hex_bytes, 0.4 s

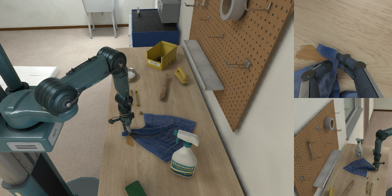R -116 837 674, -1 100 0, -41 0 91, 0, tips 0 -21 120, 10 -8 120, -10 -8 119. Camera 851, -1 67 75, 100 1 0

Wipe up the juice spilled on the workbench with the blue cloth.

93847D804800800801FFF800800800800800800800800800
